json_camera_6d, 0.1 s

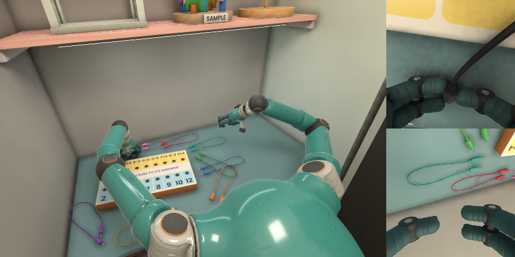R 159 -20 999, -41 34 85, -90 1 -44, 22, tips 0 -20 129, 12 19 131, -12 19 131. L -339 152 1108, 0 66 75, -95 24 -22, 8, tips 0 13 128, 12 -11 129, -12 -13 130. Base. Camera 716, -4 -84 -54
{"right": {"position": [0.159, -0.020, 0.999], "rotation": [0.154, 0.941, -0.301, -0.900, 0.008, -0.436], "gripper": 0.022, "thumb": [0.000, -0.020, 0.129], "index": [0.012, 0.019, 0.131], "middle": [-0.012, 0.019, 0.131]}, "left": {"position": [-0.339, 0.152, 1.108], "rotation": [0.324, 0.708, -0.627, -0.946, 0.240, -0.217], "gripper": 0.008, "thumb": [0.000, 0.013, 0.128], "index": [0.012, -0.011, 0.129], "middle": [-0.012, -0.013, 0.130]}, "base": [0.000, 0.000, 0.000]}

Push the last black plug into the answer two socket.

{"right": {"position": [0.159, -0.020, 0.999], "rotation": [0.154, 0.941, -0.301, -0.900, 0.008, -0.436], "gripper": 0.022, "thumb": [0.000, -0.020, 0.129], "index": [0.012, 0.019, 0.131], "middle": [-0.012, 0.019, 0.131]}, "left": {"position": [-0.339, 0.151, 1.107], "rotation": [0.324, 0.708, -0.628, -0.946, 0.240, -0.217], "gripper": 0.000, "thumb": [0.000, 0.003, 0.123], "index": [0.012, -0.003, 0.126], "middle": [-0.012, -0.002, 0.125]}, "base": [0.000, 0.000, 0.000]}
